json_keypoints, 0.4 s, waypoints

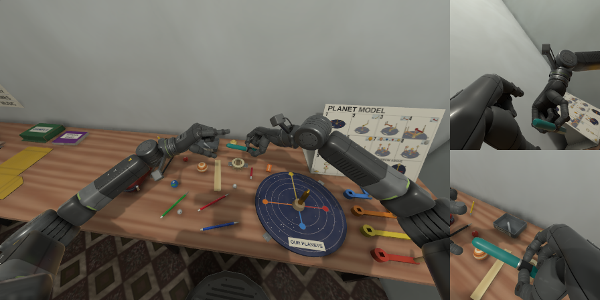R 532 -3 168, -17 57 -81, 95 32 3, 4, tips 16 33 107, 19 59 109, 7 45 63, -10 43 56, -21 42 51. L 497 91 223, 31 -85 -42, -15 39 -91, 68, tips 15 11 123, 15 -99 126, 7 -44 74, -10 -40 66, -21 -39 60. Head 9 38. Camera 139 14 554, 70 12 -70, 15 -99 -2
{"right": {"points": [552.2, -71.1, 265.4, 520.9, -7.1, 168.1, 543.4, 0.5, 168.8], "thumb": [16.3, 33.4, 107.2], "index": [18.6, 59.0, 109.2], "middle": [6.5, 45.3, 62.7], "ring": [-10.0, 43.4, 56.4], "little": [-21.5, 41.6, 51.3]}, "left": {"points": [460.1, 193.4, 273.1, 490.4, 108.2, 183.0, 503.8, 73.9, 262.5], "thumb": [15.1, 10.9, 123.3], "index": [15.0, -99.4, 125.7], "middle": [6.6, -43.9, 74.5], "ring": [-10.0, -40.0, 66.0], "little": [-21.1, -39.3, 59.8]}, "head": [0.150, 0.658]}

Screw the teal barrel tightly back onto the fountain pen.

{"right": {"points": [527.6, -68.2, 268.6, 509.9, -6.5, 166.7, 529.8, -4.5, 166.5], "thumb": [19.3, 57.6, 89.9], "index": [23.1, 35.8, 91.0], "middle": [6.5, 45.4, 62.7], "ring": [-10.1, 43.5, 56.0], "little": [-21.0, 41.7, 51.4]}, "left": {"points": [442.8, 172.7, 282.0, 490.6, 103.0, 190.9, 509.7, 74.4, 245.7], "thumb": [15.3, -7.0, 120.1], "index": [15.3, -85.4, 117.6], "middle": [6.6, -43.9, 74.2], "ring": [-10.1, -39.9, 65.9], "little": [-21.6, -39.1, 59.1]}}
